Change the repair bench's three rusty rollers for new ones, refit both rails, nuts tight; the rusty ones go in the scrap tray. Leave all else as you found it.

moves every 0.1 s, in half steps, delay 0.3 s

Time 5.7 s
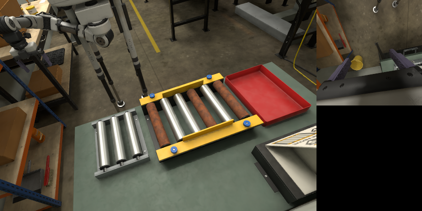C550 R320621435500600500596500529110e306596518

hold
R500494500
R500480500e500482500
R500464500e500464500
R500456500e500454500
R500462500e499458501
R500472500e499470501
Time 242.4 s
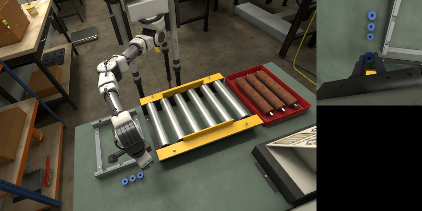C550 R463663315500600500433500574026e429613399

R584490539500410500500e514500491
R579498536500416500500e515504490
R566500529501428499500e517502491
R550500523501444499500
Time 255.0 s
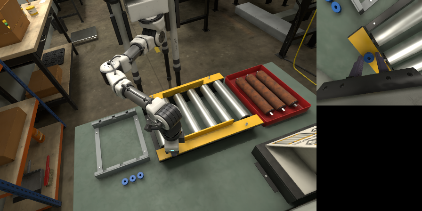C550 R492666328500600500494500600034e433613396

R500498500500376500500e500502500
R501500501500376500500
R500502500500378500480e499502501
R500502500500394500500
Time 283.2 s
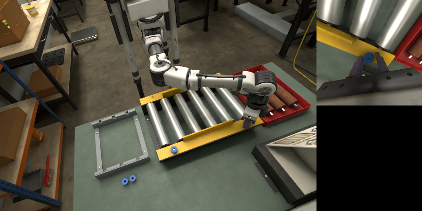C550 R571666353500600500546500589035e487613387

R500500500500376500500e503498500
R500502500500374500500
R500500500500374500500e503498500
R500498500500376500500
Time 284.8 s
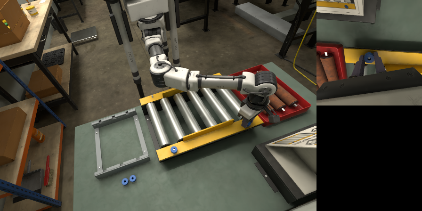C550 R571666353500600500413500452026e487614387

R501500501500624500500
R501500501500624500500e500498500
R501500501500626500500
R501500501500626500500e503496500
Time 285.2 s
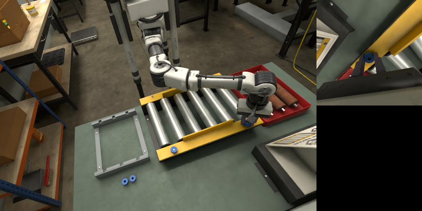C550 R571666353500600500407500538026e487614387

R501500501500626500500
R501500501500624500500e503494500
R501500501500624500500
R501500501500626500500e503494500
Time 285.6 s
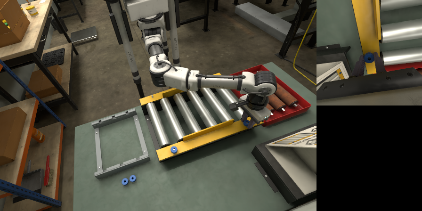C550 R571666353500600500483500599026e487613387

R501500501500626500500
R501500501500624500500e503496500
R501500501500624500500
R501500501500626500500e499492501
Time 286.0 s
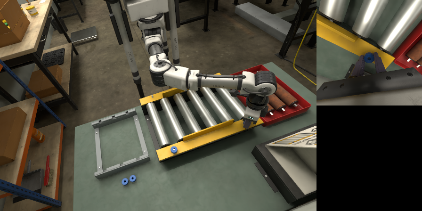C550 R571666353500600500558500582026e487613387

R501500501500626500500
R501500501500626500500
R501500501500624500500e499494501
R501500501500624500500
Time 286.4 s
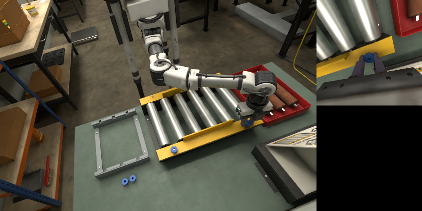C550 R571666353500600499600500506026e487612387

R501500501500626500500
R501500501500622500514e503496500
R501500501500604500509
R501500501500580500500
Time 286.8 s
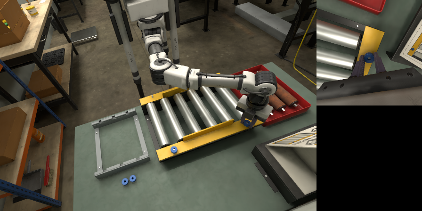C550 R571666353500600500567500426026e487611387

R501500501500546500500
R499500499500518500500
hold
hold
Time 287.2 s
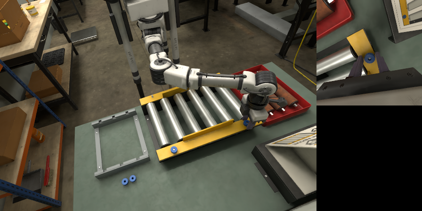C550 R571666353500600500503500400035e487611387

hold
hold
R500500500500456500500e503496500
R500500500500410500500
R500500500500386500500e500500500
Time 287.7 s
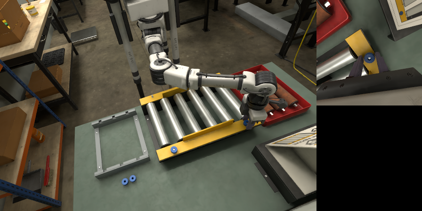C550 R571666353500600500502500400035e487611387

R500500500500380500500
R500498500500376500500e500502500
R500500500500374500500
R500500500500374500500e497502500
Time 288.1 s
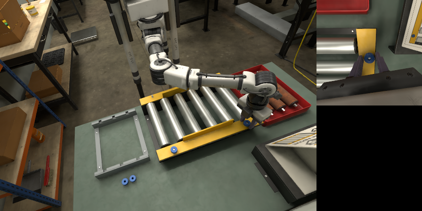C550 R571666353500600500560500420035e487611387

R500500500500374500500
R500500500500374500500e500498500
R500502500500376500500
R500500500500376500500
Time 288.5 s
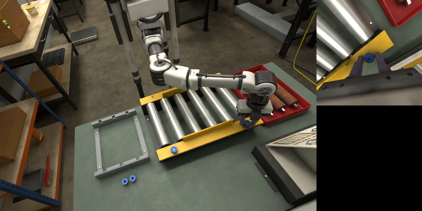C550 R571666353500600499600500508035e487612387

R500500500500374500500e497504500
R500500500500374500500
R500500500500376500500e503496500
R501500501500376500500
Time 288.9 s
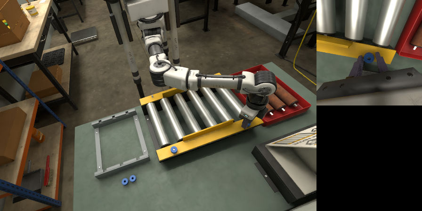C550 R571666353500600500556500583035e487613387

R500498500500374500500
R500500500500374500500e500504500
R500502500500376500500
R500500500500376500500e499494501
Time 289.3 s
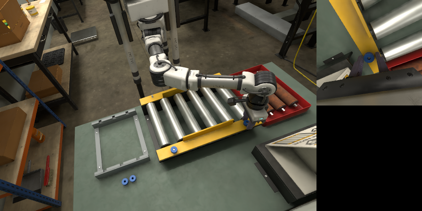C550 R571666353500600500470500595035e487614387

R500502500500374500500
R500500500499374499500
R500498500499374499500e501500499
R500500500500376500500
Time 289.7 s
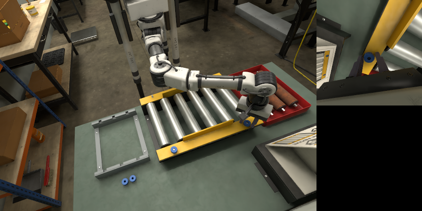C550 R571666353500600501411500546035e487614387

R500500500500380500480e503496500
R500502500500396500500
R499500499500426500500
R501500501500498500500
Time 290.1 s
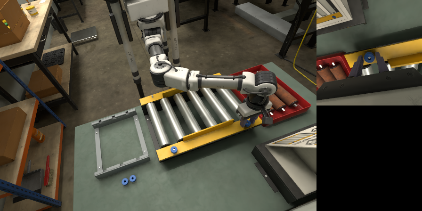C550 R571666353500600500409500459035e487614387

R501500501500568500500e500500500
R501500501500608500500
R501500501500622500500e496492502
R501500501500626500500
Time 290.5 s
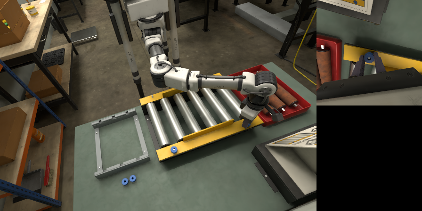C550 R571666353499600500424500435026e487614387

R501500501500626500500
R501500501500624500500e497500500
R501500501500624500500
R501500501500626500500e500494500
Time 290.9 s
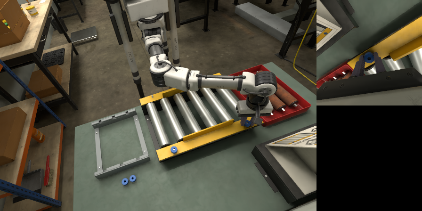C550 R571666353500600500401500516026e487614387

R501500501500626500500
R501500501500626500500e500498500
R501500501500624500500
R501500501500624500500e503494500
